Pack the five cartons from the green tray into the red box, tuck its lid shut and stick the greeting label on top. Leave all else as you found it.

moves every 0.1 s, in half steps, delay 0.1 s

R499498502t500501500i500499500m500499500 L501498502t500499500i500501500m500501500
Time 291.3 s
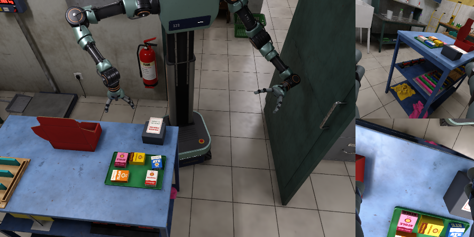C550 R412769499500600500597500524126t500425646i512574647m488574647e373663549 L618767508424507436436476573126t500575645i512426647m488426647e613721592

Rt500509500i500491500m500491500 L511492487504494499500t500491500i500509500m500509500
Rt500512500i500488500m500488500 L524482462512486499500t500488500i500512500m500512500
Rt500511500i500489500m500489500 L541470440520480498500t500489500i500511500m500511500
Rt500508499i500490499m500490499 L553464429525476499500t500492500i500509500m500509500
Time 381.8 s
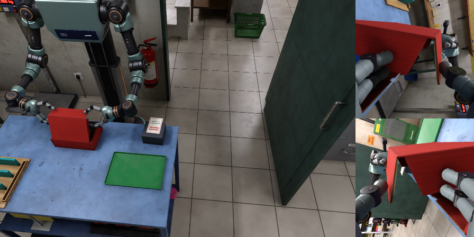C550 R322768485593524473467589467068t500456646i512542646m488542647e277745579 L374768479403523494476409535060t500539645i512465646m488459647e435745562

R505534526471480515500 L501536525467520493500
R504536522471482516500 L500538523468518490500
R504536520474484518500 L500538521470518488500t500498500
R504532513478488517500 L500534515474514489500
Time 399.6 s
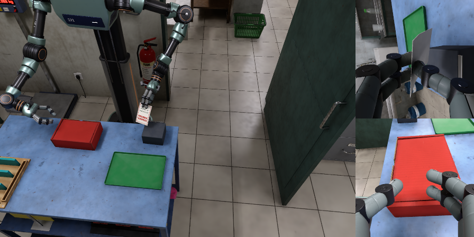C550 R317776487588547491489501401029t500476645i512523647m488522646e289721563 L446767500463549421523587544000t500505643i512494646m488494646e501684596

L449494483500524500500
L461496486500518500500
L461494488502516499500t500481489
L450494485501522498500
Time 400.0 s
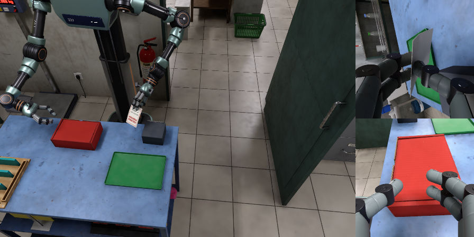C550 R317776487588547491489501401029t500476645i512523647m488522646e289721563 L436766496451549428530587540000t500505643i512494646m488494646e496693597

L431494476503530497500
L415494470503536497500
L402494470501540498500
L399494473501540498500
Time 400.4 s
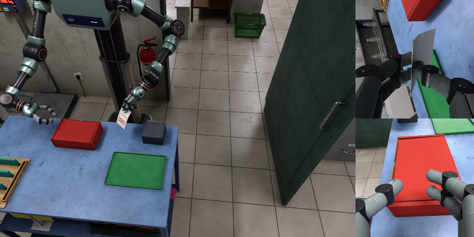C550 R317775487588547491489501401029t500476645i512523647m488522646e289721563 L421766491438552441539586534000t500505643i512494646m488494646e488706595

L395496474503540497500
L391498477503540497500
L391500481503538497500
L389500482503538497500
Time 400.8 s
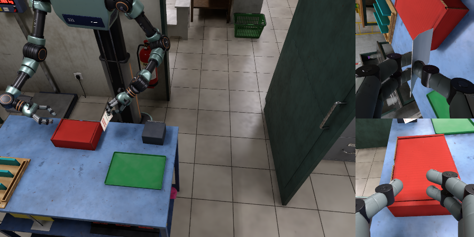C550 R317776487588547491489501401029t500476645i512523647m488522646e289721563 L398765486425553461549585522000t500505643i512494646m488494646e467725587

L389500482503538497500
L387500482501538498500
L389502482501536498500
L386502480503538495500
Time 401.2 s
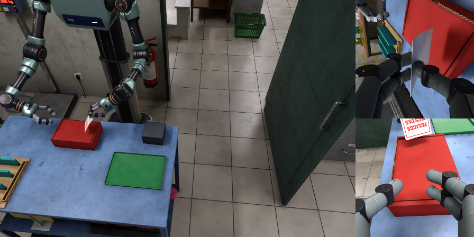C550 R316776487588547491489501401029t500476645i512523647m488522646e289721563 L375766482418555482554584510000t500505643i512494646m488494646e442734572

L386500480503538495500
L396498484501534498500t500482490i500523487m500522487
L418500488501528498500
L448500494501518498500
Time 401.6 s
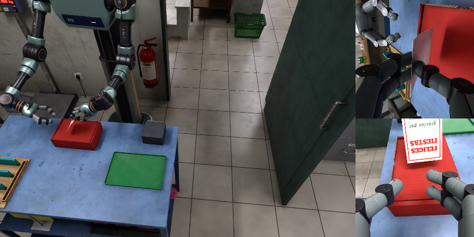C550 R316776486588547491489501401029t500476645i512523647m488522646e289721563 L353767478418557504557582497000t500505643i512494646m488494646e419731556

L477498498
hold
hold
hold
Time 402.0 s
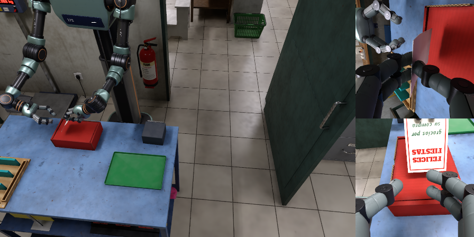C550 R316776487588547491489501401029t500476645i512523647m488522646e289721564 L348767478419557509557582494000t500505643i512494646m488494646e414728550

hold
hold
L502498499
hold
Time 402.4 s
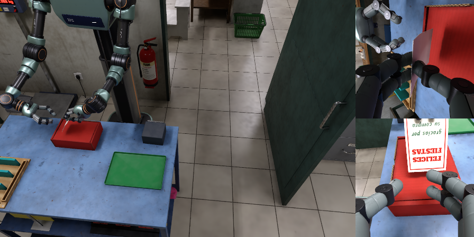C550 R316776487588547491489501401029t500476645i512523647m488522646e289721563 L348767478419558509557582494000t500505643i512494646m488494646e414728550

L502498501
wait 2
R521504500498504501500 L503520503
R543510498498508501500 L507538502
R556512499500508500500 L515540502
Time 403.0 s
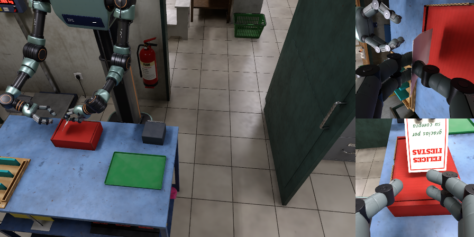C550 R317776486588547490488500401029t500476645i512523647m488522646e290721564 L348768477419558509557582494000t500505643i512494646m488494646e414728550

R557510496500510500500 L523532500
R557512496500510500500 L527530499
R555514497500510500500 L525530499
R551514496500508500500 L519528501t500483491i500523486m500522487
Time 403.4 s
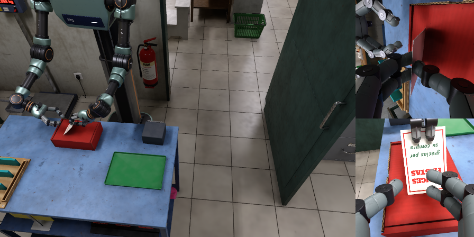C550 R329779485587547484482500402029t500476645i512523647m488522646e297725568 L352776477419557509557582494000t500505643i512494646m488494646e417728548

R548516499500506500500 L515532500
R543516498 L513530501
R537516498 L513528501
R533518499 L515528500
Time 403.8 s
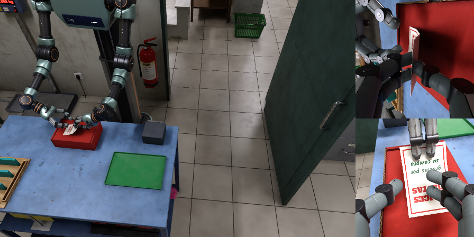C550 R339783484586547480478500403029t500476645i512523647m488522646e303727569 L355783477419557509557582494000t500505644i512494646m488494646e419727547

R527518501 L515526500
R519522501 L511516501
R510524499
R506524500
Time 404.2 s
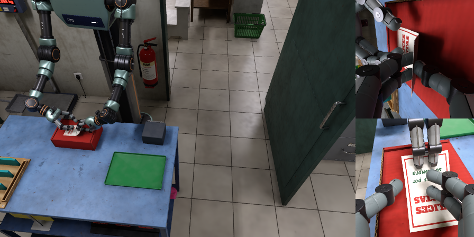C550 R344787484586547480477500403029t500476645i512523647m488522646e306726567 L357788476418557509557582494000t500505644i512494646m488494646e420726544

R503522503500502500500 Lt500486493i500518490m500517490
R502522508m500503501 Lt500495498i500506497m500506497
Rm500505502 L502494501t500501500i500499500m500499500
Rm500506503 Lt500502500i500497500m500498500
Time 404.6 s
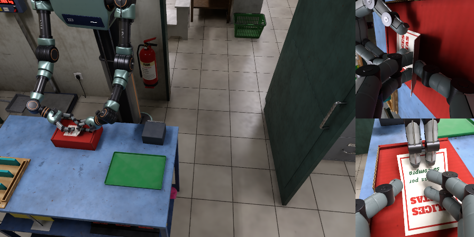C550 R345789482586545479477498403027t500476645i512523647m488519644e306724564 L357788476419558509557582494000t500506644i512494646m488494646e420726544

Rm500507504 Lt500502499i500496500m500496500
Lt500503499i500495500m500495500
Rm500508504 Lt500505499i500494500m500494500
Rm500509504 Lt500506500
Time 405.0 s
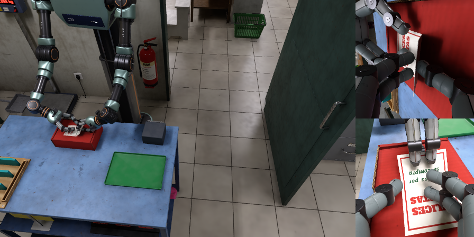C550 R345789482586546478477498403027t500476645i512523647m488519645e306724564 L357788476419558509557582494003t500511645i512491646m488491646e420726544

Rm500510504 Lt500506501m500497501
Rm500511505
Rm500512505 Lt500503501i500499501
L506498500
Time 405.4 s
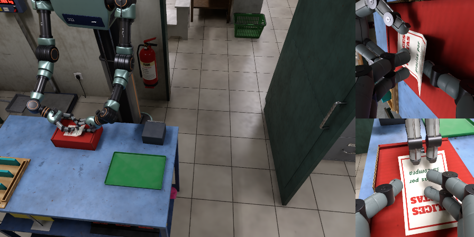C550 R345789483586546478477498403028t500476645i512523647m488519645e306724564 L358788477419557509557582494014t500517645i512487646m488486647e420726544

Rm500513505 L512498499
Rm500514504 L514498498
L514500498t500499500
Rm500515504 L514500498
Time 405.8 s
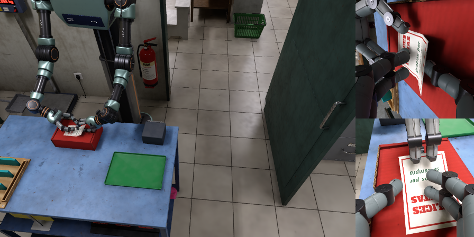C550 R345789483586545478477498403028t500476645i512523647m488520646e306724564 L358787477418557509557582494016t500519646i512486647m488486647e420726544

Rm500516504 L514500498t500498500
L514498498
Rm500517504 Lt500498499
L513498496
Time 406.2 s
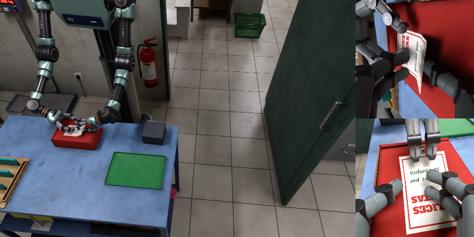C550 R345789483586545478477498403028t500476645i512523647m488520646e306724564 L359788477418557509557582494015t500518647i512486647m488486647e421726544

Rm500518504
Rm500519504 L513498496t500497498
L513498496
Rm500519504 L514498498
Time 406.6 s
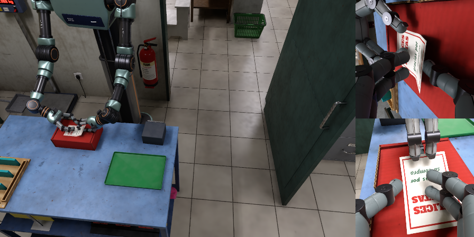C550 R345789483587545479477498403028t500476645i512523647m488521646e306724564 L359788477418557509557582494015t500518647i512486647m488486647e421726544

Rm500519504 L516498498t500497498
Rm500520504 Lt500496498
L515498496
Rm500520504 L515496496t500496498
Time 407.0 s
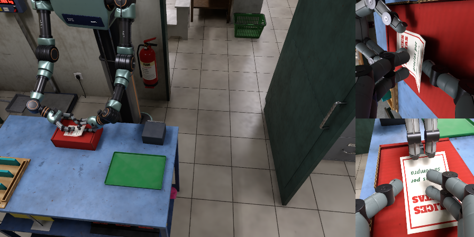C550 R345789483587545479477498403029t500476645i512523647m488522646e306724564 L360788477418557509557582494014t500517646i512486647m488486647e421726544

hold
L513498496
L512498497t500499500
Lt500501501
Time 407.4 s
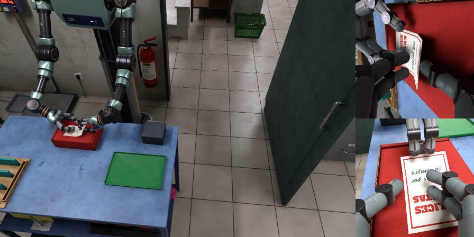C550 R345789483586545479477498403030t500476645i512523647m488523647e306724564 L362787476419557509557582494011t500514644i512486647m488486647e423726544

L503500497
L505502496t500501501
L512502497
L517500495
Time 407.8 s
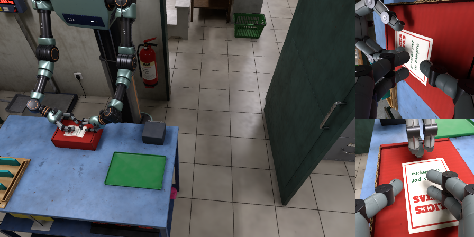C550 R345789483586545478477498403030t500476645i512523647m488523647e306724564 L363787476419557509557582494012t500515645i512486647m488486647e423726544

L522500496
L515500496
hold
hold
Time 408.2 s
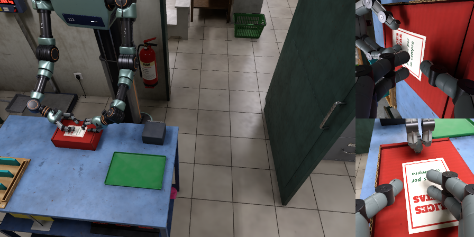C550 R345789483586546478477498403030t500476645i512523647m488523647e306724564 L367787476419558509557582494012t500515646i512486647m488486647e425726544

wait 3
L499502496
hold
L499502496
hold
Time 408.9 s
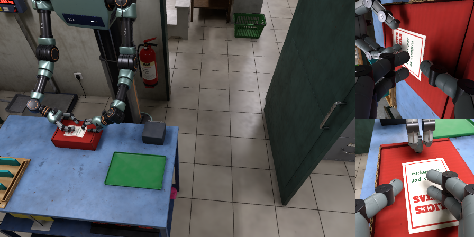C550 R345789483586545478477498403030t500476645i512523647m488523647e306724564 L366787476419557509557582494012t500515646i512486647m488486647e425726544

hold
L489488499500500492500
R501518504 L477476500498500484500
R500504506 L463476502496500480500
R497490505 L459492503499500482500
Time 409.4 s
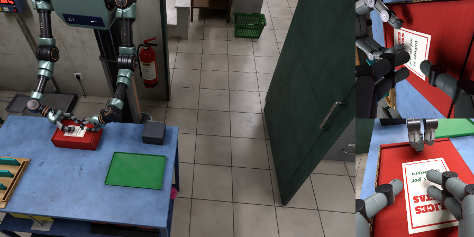C550 R345789483586546479477498403030t500476645i512523647m488523647e305724564 L364785476422562508561579493012t500515646i512486647m488486647e423727546

R482484503m500516503 L463504502501500487500
R470484504m500503500 L476512503500500492500
R467496509m500488497 L487516506
R476506509m500485497 L496518507
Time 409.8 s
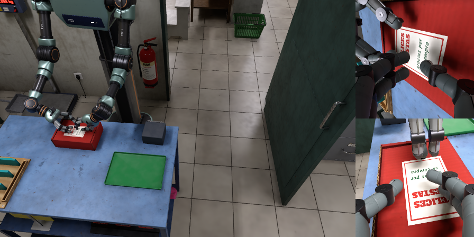C550 R342787483586547480477500403038t500476645i512523647m488539650e305726567 L357786475428569508569572493012t500515646i512486647m488486647e417727547

R487514506m500488497 L499520504
R495516504 L499520502
R501510502m500497499 Lt500501500
Rm500497500 L501508502
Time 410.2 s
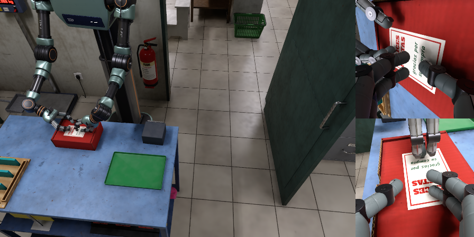C550 R338789484586546479477500403031t500476645i512523647m488525647e302725565 L356789476428569508569572493010t500512645i512486647m488486647e416726546

L499506502t500506502
hold
R500504506m500497500 L499500502t500508503
R495486505 L502482501t500509503
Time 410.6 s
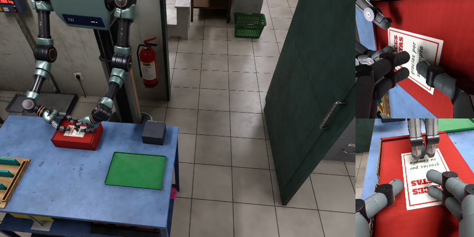C550 R338789484586546479477499403030t500476645i512523647m488524647e302724565 L356790476429570508569572492008t500511644i512486647m488486647e416726546

R489462505t500495500i500505500m500501500 L509460502t500513503i500497500m500497500
R474442505t500487500i500513500m500512500 L525444501t500518501i500488500m500488500
R459436510t500486500i500515500m500515500 L542436501t500517500i500482500m500482500
R441436513i500511500m500512500 L562436497t500511499
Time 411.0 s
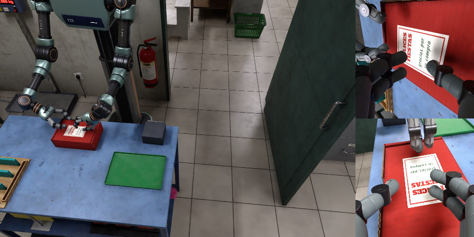C550 R334781484586547479477500403044t500468646i512530647m488529647e301727570 L360781476429570508569572493031t500527647i512479647m488479647e417728548

R426434511 L573434494t500504499
R422436510 L579436492
R421438508 L579438492
R438450507 L563450496
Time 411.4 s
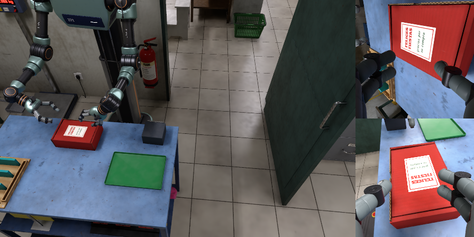C550 R319768486586547479477500403059t500461645i512538647m488537647e292727574 L374768474429570507569572493049t500534646i512468647m488468647e428729549

R452460507 L549460498
R475478507 L525478501
hold
hold
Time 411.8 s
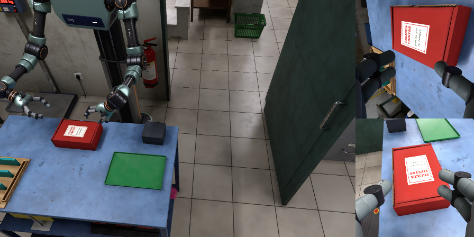C550 R311762487586547480477500403059t500461645i512538647m488537647e285725575 L383762473429570508569572493049t500534646i512467647m488467647e436728548

hold
hold
hold
L502496506
hold
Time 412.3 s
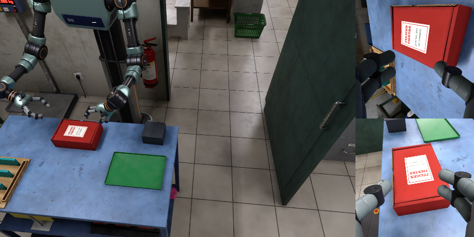C550 R311762487586547480477500403059t500461645i512538647m488537647e285725575 L383762473429569508569572493049t500534646i512467647m488467647e436727548

hold
hold
hold
hold
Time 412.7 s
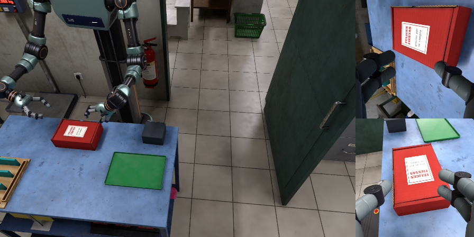C550 R311762487586547480477500403059t500461645i512538647m488537647e285725575 L383762474429569508569572493049t500534646i512467647m488467647e437728548

hold
hold
hold
hold
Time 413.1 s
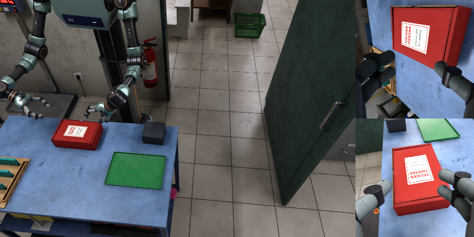C550 R311762487586547480477500403059t500461645i512538647m488537647e285725575 L383762474429569508569572493049t500534646i512467647m488467647e437728548

hold
hold
hold
hold
